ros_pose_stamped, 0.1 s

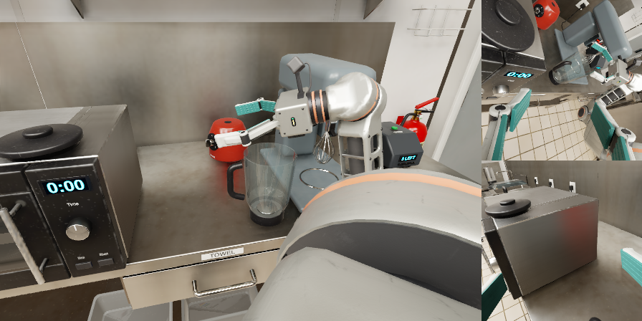R 406 -521 1212, 92 27 -28, 31 -95 10, 144. L 531 -123 1298, -16 -87 -47, -76 -19 62, 84. Camera 94 -77 1411, 47 -75 -47, -85 -53 0
right_pose: {position: {x: 0.4065, y: -0.5215, z: 1.2119}, orientation: {x: -0.784, y: -0.156, z: -0.599, w: 0.055}}
right_gripper: {position: 0.1438}
left_pose: {position: {x: 0.5311, y: -0.1231, z: 1.2983}, orientation: {x: 0.756, y: -0.401, z: 0.154, w: 0.494}}
left_gripper: {position: 0.0843}

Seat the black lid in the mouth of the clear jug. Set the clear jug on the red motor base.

right_pose: {position: {x: 0.3529, y: -0.5679, z: 1.1749}, orientation: {x: -0.775, y: -0.127, z: -0.617, w: 0.056}}
left_pose: {position: {x: 0.5685, y: -0.1622, z: 1.2963}, orientation: {x: 0.782, y: -0.402, z: 0.218, w: 0.424}}
